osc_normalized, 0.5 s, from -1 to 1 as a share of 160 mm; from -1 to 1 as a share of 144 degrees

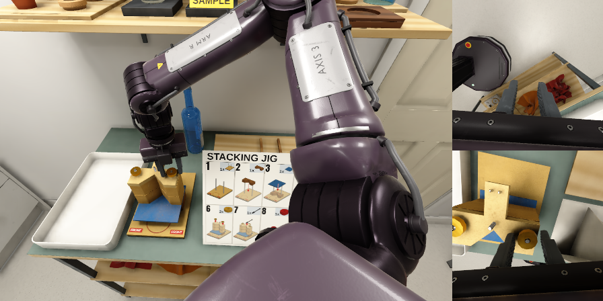R 475 -240 1036, 0 0 -100, -59 -81 0, 39. L 409 250 1032, 0 -1 -100, 100 0 0, 30. Base. Head -49 46. Camera 109 -60 1512, 45 -52 -72, -75 -66 0

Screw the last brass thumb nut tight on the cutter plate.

[0.002, 0.007, 0.000, 0.000, 0.001, -0.048, 0.68, -0.001, 0.002, 0.000, 0.000, 0.000, 0.000, 0.45, 0.000, 0.000, 0.000, 0.000, 0.000]
